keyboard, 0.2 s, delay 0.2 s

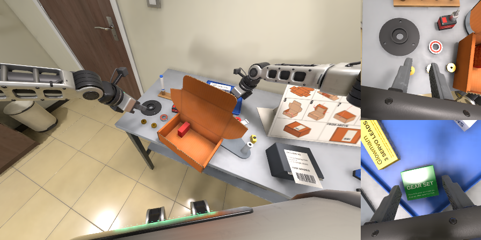R 278 453 490, -16 96 22, 81 0 59, 70. L -170 363 361, 34 82 46, 78 3 -62, 30. Base. Head -8 52. Camera 492, 0 78 62, 100 0 0

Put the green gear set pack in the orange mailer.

R> d1 f1
